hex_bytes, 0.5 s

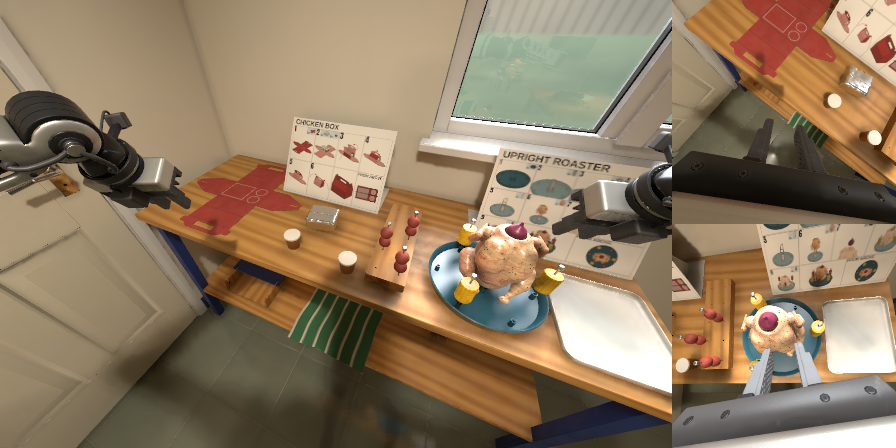R 414 275 299, 12 87 49, 97 0 -24, 30. L -323 273 378, -2 86 50, 100 0 3, 30. Base. Head 6 41. Camera 557, 0 66 75, 100 0 0

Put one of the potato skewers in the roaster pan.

8057EC807800800800B967F77ED7F8800800800B9B800801A9F800800
